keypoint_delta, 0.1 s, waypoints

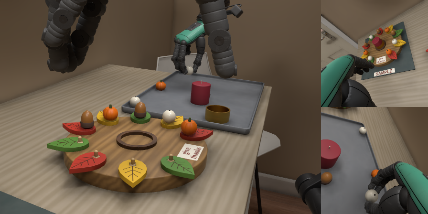R 96 216 992, 3 100 1, -89 3 -45, 20, tips 15 28 124, 23 64 125, 7 64 125, -10 40 58, -21 40 53. L -6 50 261, 0 100 0, 100 0 -7, 96, tips 15 12 123, 21 -106 124, 4 -106 125, -13 -107 122, -28 -104 102. Base. Camera 282, 2 32 95, 100 -6 0

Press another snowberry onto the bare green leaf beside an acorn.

R468491456486501493511500506t501510498i499496499m499494499r499501499l500501499 L500499501 B500500500
